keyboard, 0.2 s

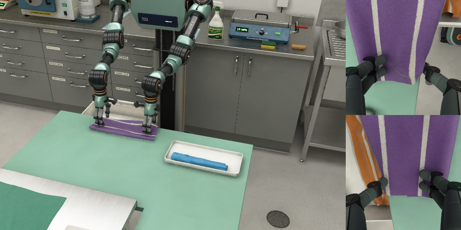R -330 1013 1506, 2 100 1, -30 2 -95, 54, tips 0 -36 145, 12 35 147, -12 35 147. L -96 1018 1440, -3 100 -5, 30 5 95, 56, tips 0 37 146, 12 -36 146, -12 -36 146. Base. Camera 1884, 1 55 84, 100 -1 0

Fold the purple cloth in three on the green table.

R> d1 f1
